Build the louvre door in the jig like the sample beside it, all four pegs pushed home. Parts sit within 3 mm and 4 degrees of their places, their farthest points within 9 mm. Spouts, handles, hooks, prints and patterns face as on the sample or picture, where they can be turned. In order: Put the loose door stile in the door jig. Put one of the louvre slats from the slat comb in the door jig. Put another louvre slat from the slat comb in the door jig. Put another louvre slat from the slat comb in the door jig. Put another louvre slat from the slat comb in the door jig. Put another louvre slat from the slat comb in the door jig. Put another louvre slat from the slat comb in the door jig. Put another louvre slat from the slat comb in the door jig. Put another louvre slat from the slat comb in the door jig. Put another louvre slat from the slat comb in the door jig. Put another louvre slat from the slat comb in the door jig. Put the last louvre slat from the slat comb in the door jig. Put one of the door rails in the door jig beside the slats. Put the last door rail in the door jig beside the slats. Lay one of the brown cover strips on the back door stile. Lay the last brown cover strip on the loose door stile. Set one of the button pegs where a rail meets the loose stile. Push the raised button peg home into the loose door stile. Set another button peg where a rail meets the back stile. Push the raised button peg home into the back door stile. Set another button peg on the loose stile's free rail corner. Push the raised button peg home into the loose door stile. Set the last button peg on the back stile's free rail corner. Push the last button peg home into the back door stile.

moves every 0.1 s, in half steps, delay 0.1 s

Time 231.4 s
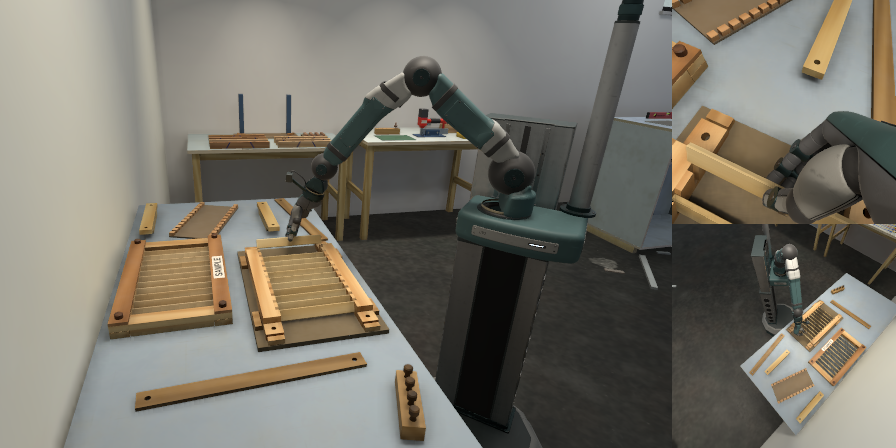C522 R472634558473580446478549584003t515537624i521554625m504555625e555515549

hold
hold
R503500500499502504500
R506500499500504507500
R508506496
R509512494
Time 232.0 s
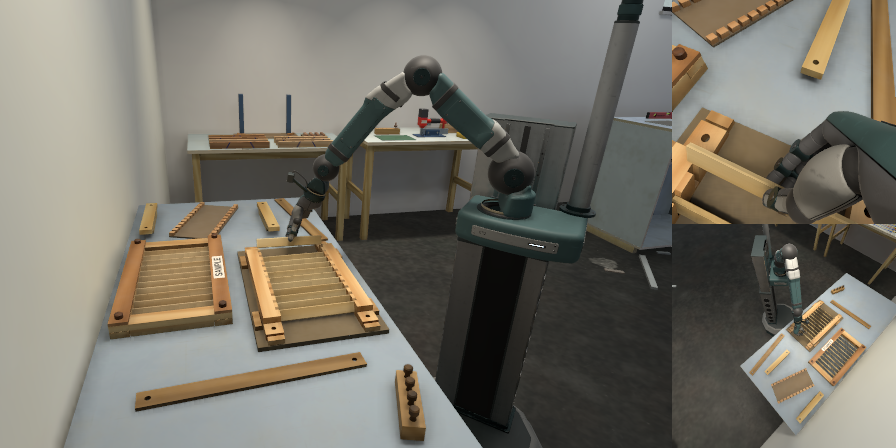C522 R473634558470579447478549585003t515537624i521554625m504555625e556515549

R505514494
R502514491501498496500
R500518490499496494500
R501524486499496494500
R502526484
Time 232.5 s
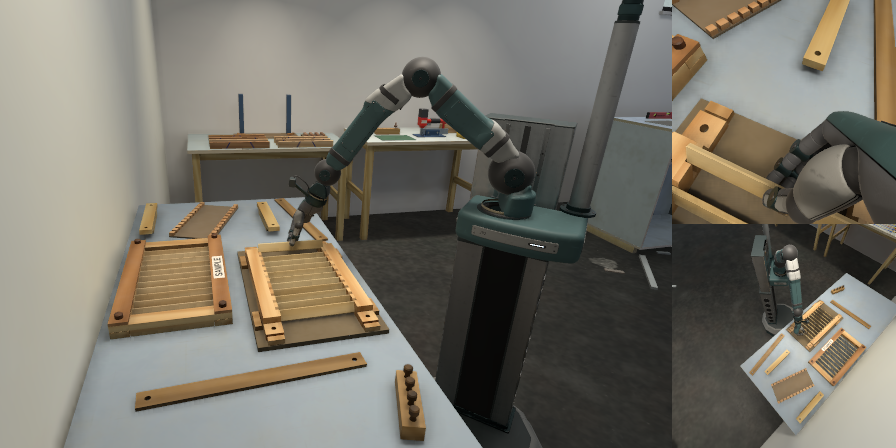C522 R474639555473580446478550584003t515537624i521554625m504555625e554517548

R504524485498500499500
R503516490
R501506496
hold
hold
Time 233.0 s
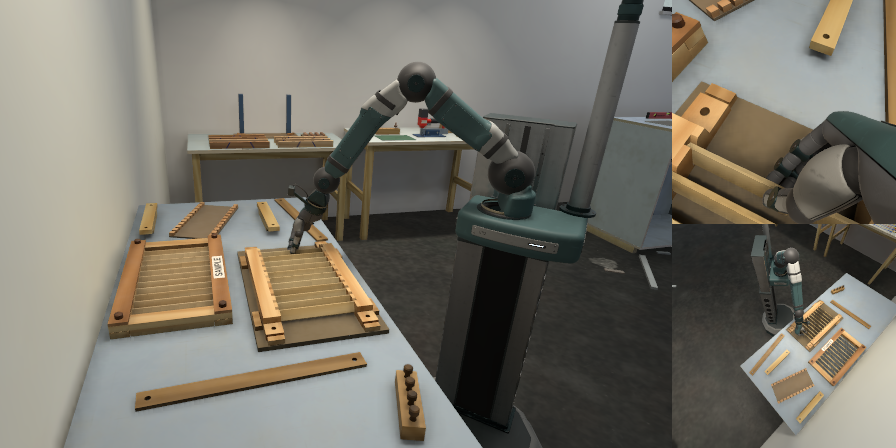C522 R474643553474579445478550584004t515537624i521555625m504555625e552519548

Rt500503499i500498499m500499499
Rt499500500i500499500m500499500
Rt500498500i500502500m500502500
Rt500496500i500504500m500504500
Ri500504500m500504500
Rt500498500i500505500m500503500
Ri500503500m500502500
hold
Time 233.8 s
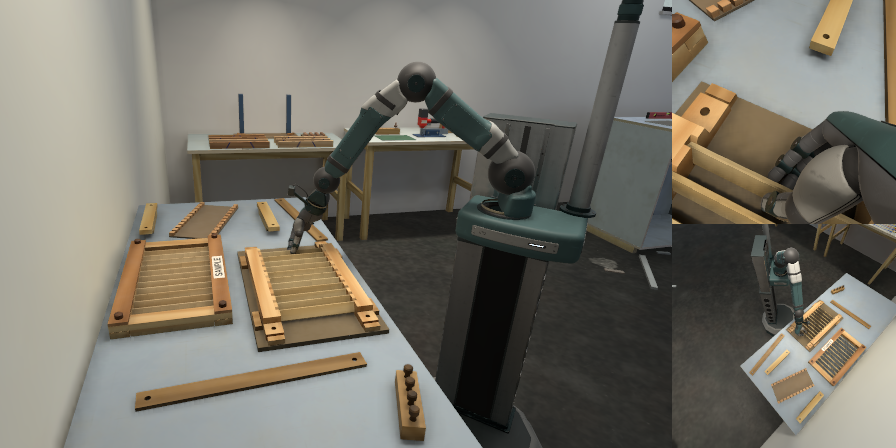C522 R474642553474579445478550584012t515533624i521560625m504560625e552519548

R499494504
R498484509
R496468512
R496456512500500500500
R497454510
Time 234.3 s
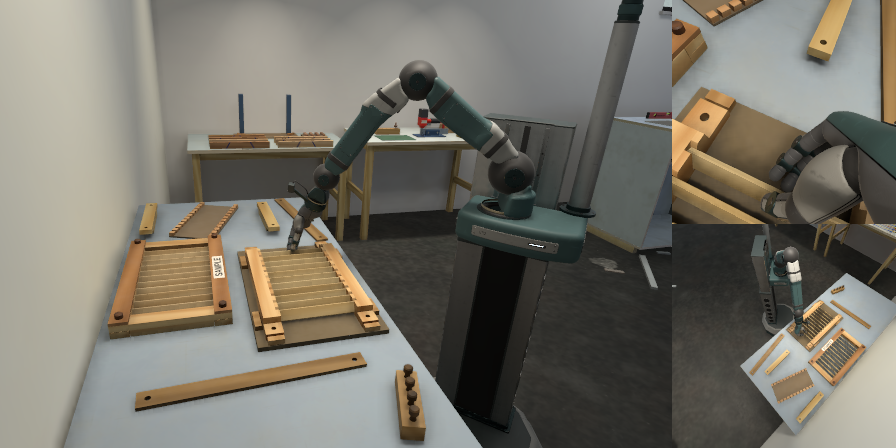C522 R474637555474580446478550584013t515533624i521561625m504560625e555516548

R500464507
R500480503
hold
R498498499
hold
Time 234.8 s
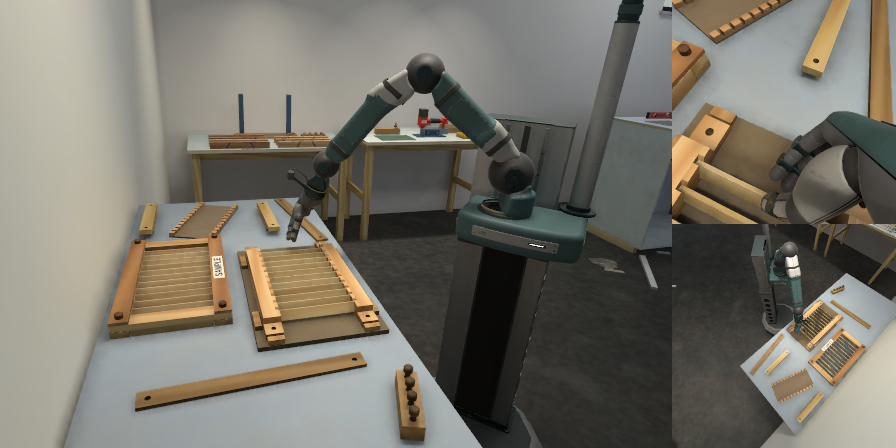C522 R474632556474580446478550584013t515533624i521561625m504560625e557513548

R500500500
R498494506503496500500t500488500i500512500m500512500
R494484518506488502500t500482500i500518500m500517500
R487482530510480503500m500516500
R484490541516472502500
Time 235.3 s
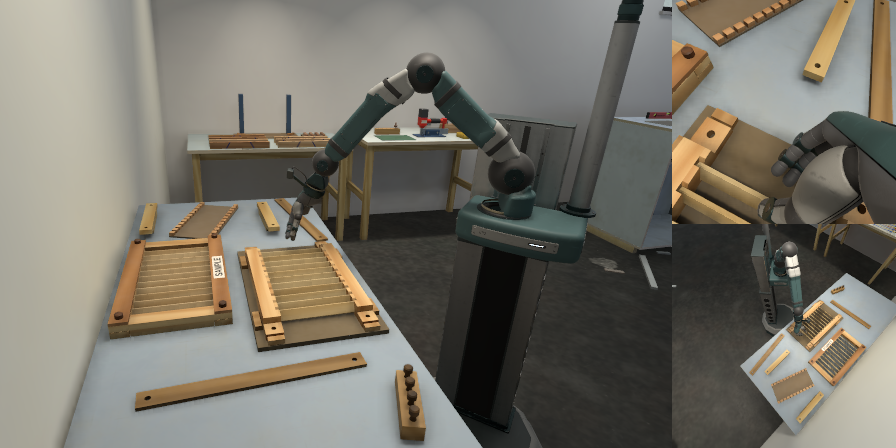C522 R473630558476581447473547584038t515520624i521574626m504573625e558513549

R481496548519466502500
R479498551520464503500
R479498551520466503500
R480500550520466503500
R480500550522466501500
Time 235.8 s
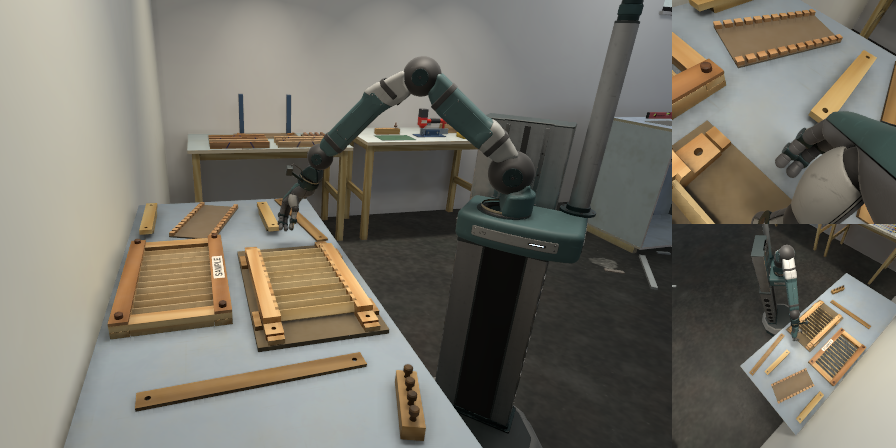C522 R468629571489589456448533579049t515515624i521579625m504579625e555517554

R480500550522466501500
R481500548522466501500
R481498545522466501500
R482500547523466500500
R481500545523466500500
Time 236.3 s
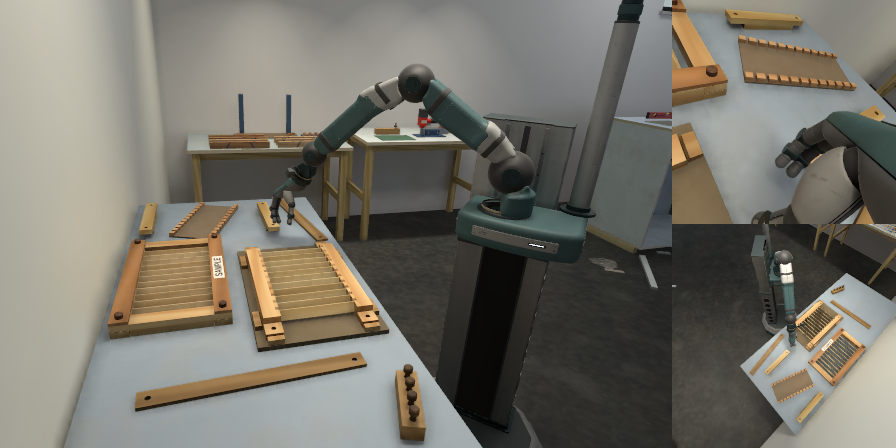C522 R463629585501597474424517562049t515515624i521579625m504579625e553522559

R481500545523468500500
R481498545523468500500
R483500545523468500500
R483500545524468498500
R485502544524468498500
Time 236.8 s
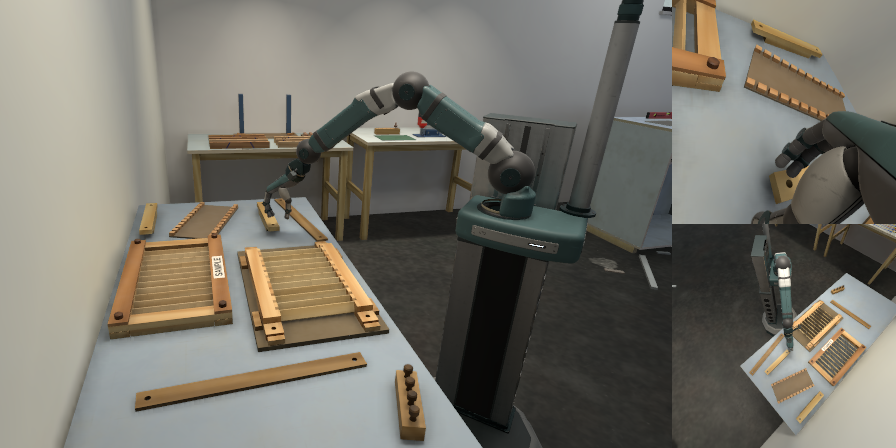C522 R458630596506600493410508543049t515515624i521579625m504579625e551527563

R485500544524468498500
R483502542525468497500
R482500544527468498500
R482502544527470498500
R485500544525470497500
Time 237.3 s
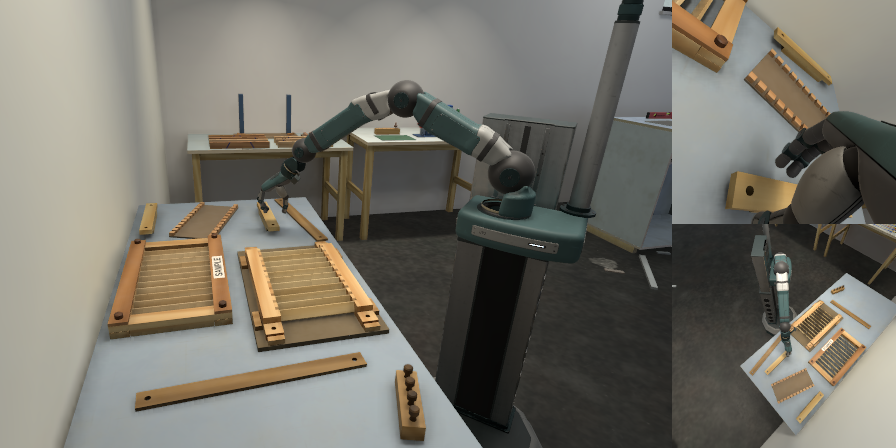C522 R453630609507598520401504515049t515515624i521579625m504579625e549533566

R486502542526470495500
R485502544526470495500
R485504544528470496500
R485502544528470496500
R486502542526472495500
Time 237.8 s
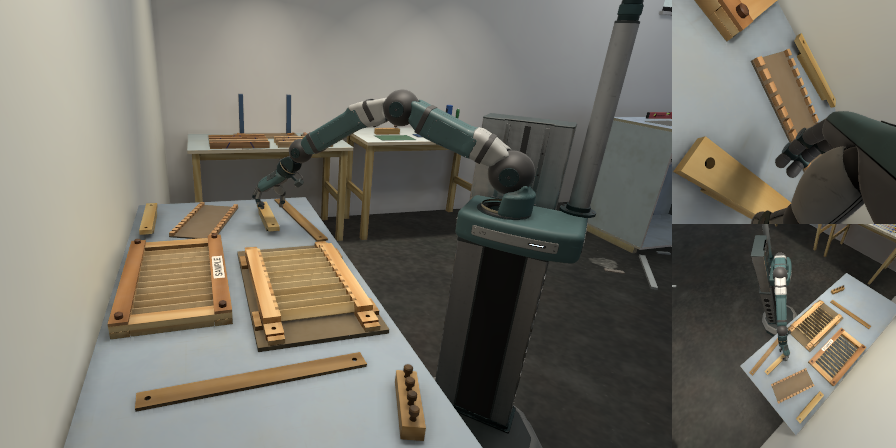C522 R450630620503591542401507491049t515515624i521579625m504579625e547540570

R485502544528472493500
R487504540526474495500
R488504536524476495500
R492500524518484496500
R496500512508492499500
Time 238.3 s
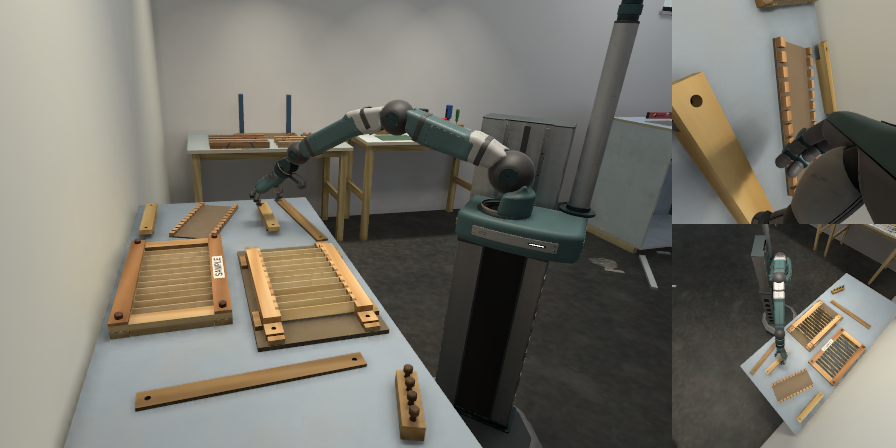C522 R446630631495579561406517471049t515515624i521579625m504579625e546547573

hold
hold
hold
R500514500
R499528502
R497544500
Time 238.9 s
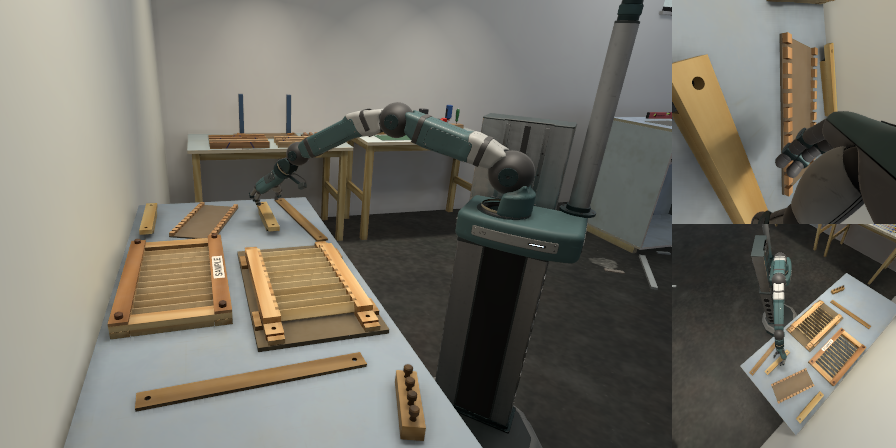C522 R445632632495578562406517470049t515515624i521579625m504579625e545549573

R497550500
R498548499
R500540500
R500530500
R500524500
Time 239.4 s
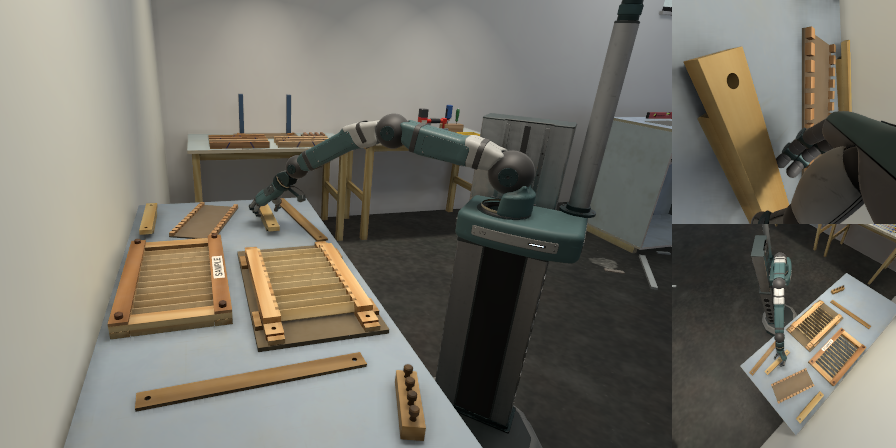C522 R445644632495578562406517471049t515515624i521579625m504579625e544557574

R501514498
hold
hold
R500500500
Rt501506500i500495500m500495500
hold
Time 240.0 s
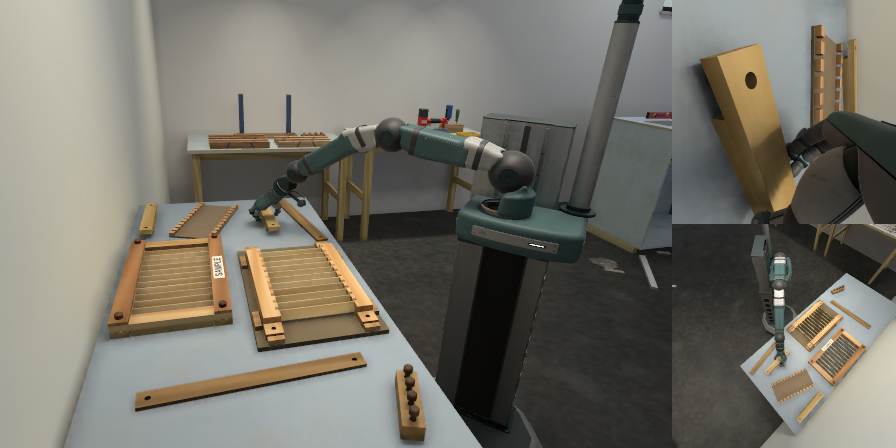C522 R445646632495578562406517470049t515515624i521579625m504579625e544558574

Ri500495500m500495500
Rt500504500i500495500m500495500
Ri500495500m500495500
Rt500499500i500499500m500495500
Rt499500500i500498500m501500500
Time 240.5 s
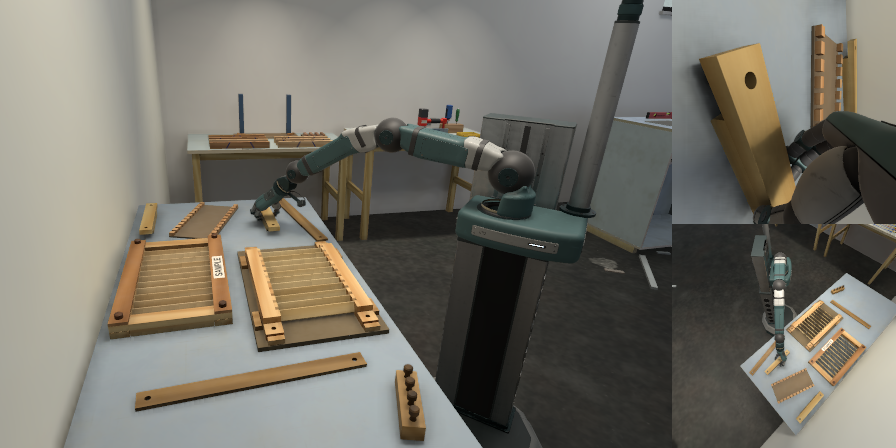C522 R445646632495578562406517470037t515520624i521572626m504571625e544558574

Rt501511498i500493498m501498499
Rt502522495i500486497m500495498
Rt503529492i499482495m500492497
R500496500
R500484500i499481495m500491497
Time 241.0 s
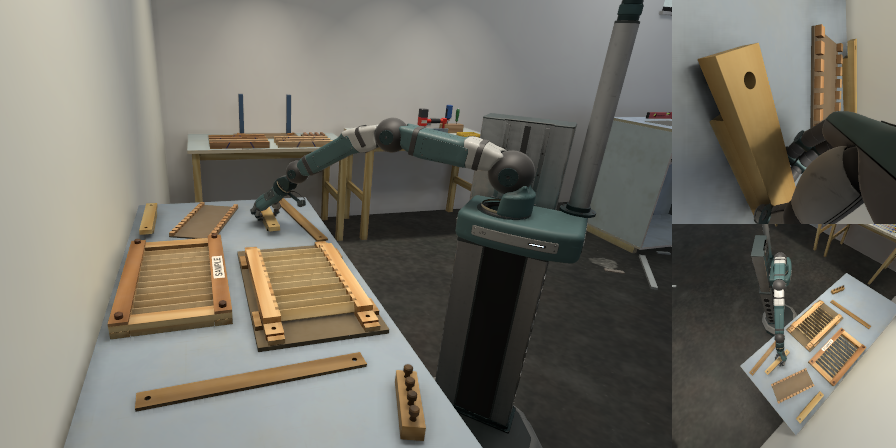C522 R445646632495578562406517471033t515522624i521571625m504570625e544558574

R500468500t502527492
R500444500
R498426496500498500500
R488424473500496500500
R478438446500492500500
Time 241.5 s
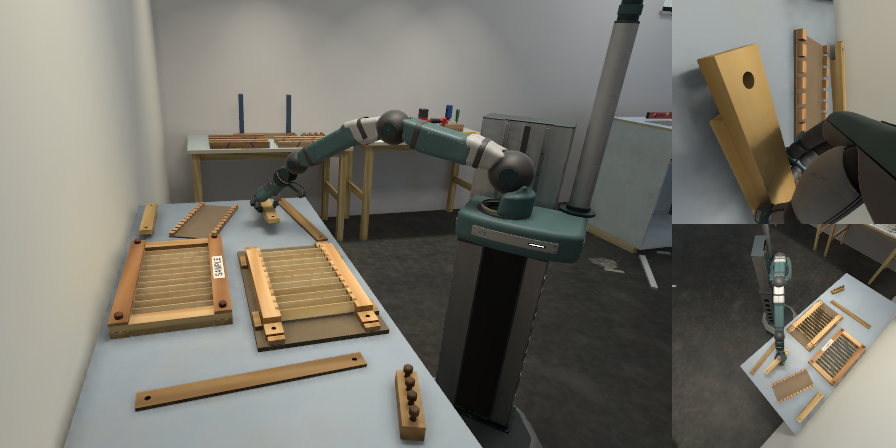C522 R445634631494578562406517470033t515522624i521571626m504570625e545548572

R468464420500488500500
R461486405500484500500
R459500396500484500500
R459500396500484500500
R459500396500484500500
